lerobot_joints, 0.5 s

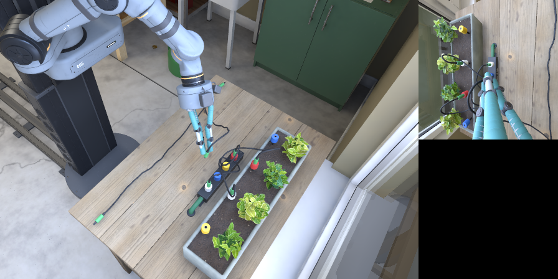R joints 59 -97 51 90 -69 48 122, 616 27 170, 49 -32 -81, -73 -65 -19, 14. Torso joints 838. Base. Camera 907 -414 973, -31 48 -82, 80 60 5
{"j1.pos": 59.3, "j2.pos": -96.9, "j3.pos": 50.8, "j4.pos": 90.4, "j5.pos": -69.3, "j6.pos": 47.7, "j7.pos": 121.8, "grip.pos": 11, "t1.pos": 838.1, "forward.pos": 0.0, "left.pos": 0.0, "turn_left.pos": 0.0}

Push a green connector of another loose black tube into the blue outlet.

{"j1.pos": 60.8, "j2.pos": -98.1, "j3.pos": 66.5, "j4.pos": 76.8, "j5.pos": -79.3, "j6.pos": 46.6, "j7.pos": 140.7, "grip.pos": 0, "t1.pos": 838.2, "forward.pos": 0.0, "left.pos": 0.0, "turn_left.pos": 0.0}
